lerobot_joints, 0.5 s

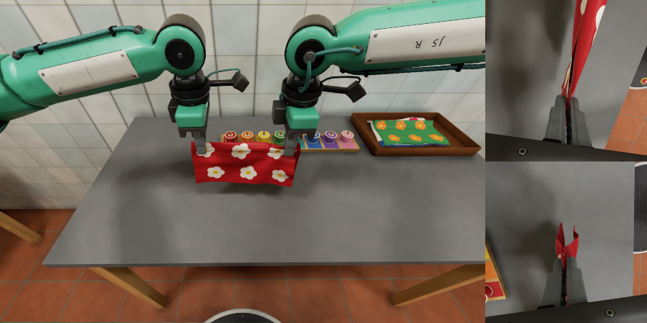R joints 124 33 -108 115 -63 80 -17, 473 -102 208, 0 0 -100, -100 -4 0, 3. L joints 100 33 -81 114 104 -100 -5, 480 93 208, 0 0 -100, -100 -4 0, 3. Torso joints 524. Base. Head 0 46. Camera 136 0 516, 70 0 -72, 0 -100 0
{"right_j1.pos": 124.5, "right_j2.pos": 32.8, "right_j3.pos": -108.4, "right_j4.pos": 115.3, "right_j5.pos": -63.3, "right_j6.pos": 80.1, "right_j7.pos": -16.8, "right_grip.pos": 3, "left_j1.pos": 100.3, "left_j2.pos": 33.0, "left_j3.pos": -80.6, "left_j4.pos": 114.0, "left_j5.pos": 103.8, "left_j6.pos": -100.2, "left_j7.pos": -4.6, "left_grip.pos": 3, "t1.pos": 523.9, "forward.pos": 0.0, "left.pos": 0.0, "turn_left.pos": 0.0, "pan.pos": 0.1, "tilt.pos": 45.7}

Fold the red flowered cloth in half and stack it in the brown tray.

{"right_j1.pos": 124.5, "right_j2.pos": 32.8, "right_j3.pos": -108.5, "right_j4.pos": 115.2, "right_j5.pos": -63.3, "right_j6.pos": 80.1, "right_j7.pos": -16.8, "right_grip.pos": 0, "left_j1.pos": 100.3, "left_j2.pos": 33.0, "left_j3.pos": -80.6, "left_j4.pos": 113.9, "left_j5.pos": 103.8, "left_j6.pos": -100.2, "left_j7.pos": -4.6, "left_grip.pos": 1, "t1.pos": 523.9, "forward.pos": 5.5, "left.pos": -158.4, "turn_left.pos": 0.2, "pan.pos": 0.2, "tilt.pos": 45.7}
